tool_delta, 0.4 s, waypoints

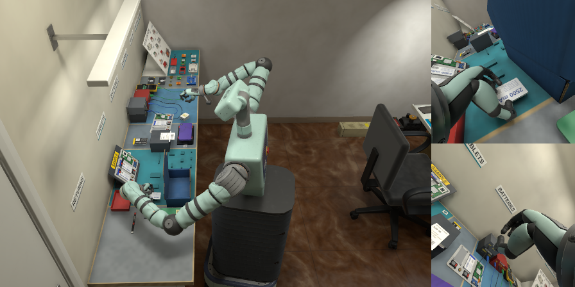R -182 1179 1698, -54 83 15, -84 -55 -1, 0, tips 15 30 90, 15 49 92, 6 37 63. L -322 1424 1202, 39 92 1, 3 0 -100, 25, tips 13 -14 91, 13 -65 92, 6 -37 57. Base. Camera 1450, 0 66 75, 100 0 0

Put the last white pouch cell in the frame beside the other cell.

R500500500500500500499t500500500i501501499m500500500 L506500486500500500485t500496499i500504499m500500500 B500500500
